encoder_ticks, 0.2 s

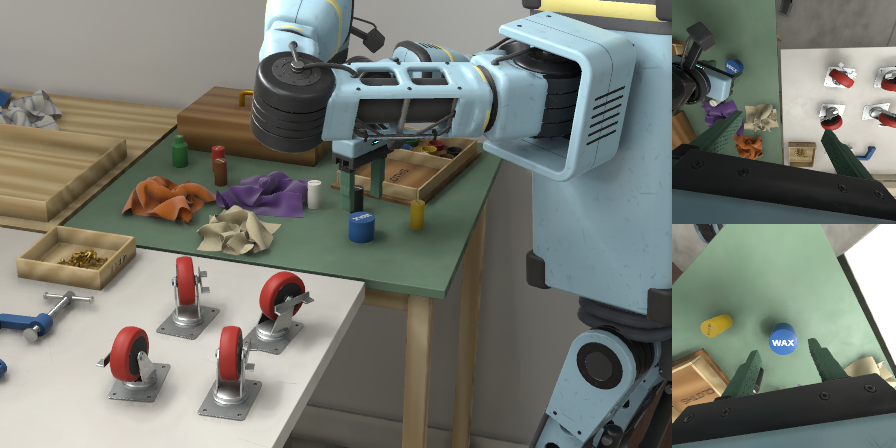R joints 72 -15 -75 61 59 -95 67, 417 143 940, 0 1 -100, -7 100 1, 66. L joints 101 66 -76 123 94 -101 71, 373 312 1154, 14 3 -99, -24 97 -1, 110. Torso joints 520. Base. Camera -774 1424 1748, 63 -64 -44, -71 -70 1
2869,1882,1190,2740,2719,969,2808,66,3199,2798,1183,3445,3112,899,2852,110,520,0,0,2048

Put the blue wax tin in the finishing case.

2864,1882,1187,2735,2715,975,2805,66,3199,2798,1183,3445,3112,899,2852,110,520,0,0,2048
